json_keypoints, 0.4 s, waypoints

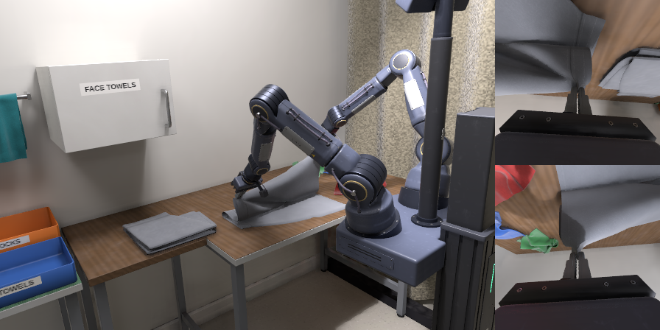R 603 -163 230, 67 -2 -74, 4 100 0, 4. L 619 243 119, 67 -2 -74, 4 100 0, 3. Base. Camera -561 1053 665, 77 -57 -28, -60 -80 -6
{"right": {"points": [522.7, -159.8, 319.0, 602.7, -174.6, 230.0, 603.6, -150.6, 230.1]}, "left": {"points": [538.3, 245.4, 208.1, 619.2, 253.8, 119.2, 618.4, 231.3, 119.2]}, "base": [0.0, 0.0, 0.000]}

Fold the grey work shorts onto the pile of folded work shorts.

{"right": {"points": [482.2, -158.1, 286.8, 561.9, -172.6, 197.5, 562.7, -149.3, 197.6]}, "left": {"points": [526.4, 245.8, 195.1, 607.3, 254.3, 106.1, 606.5, 231.5, 106.1]}, "base": [-0.1, 0.0, 0.000]}
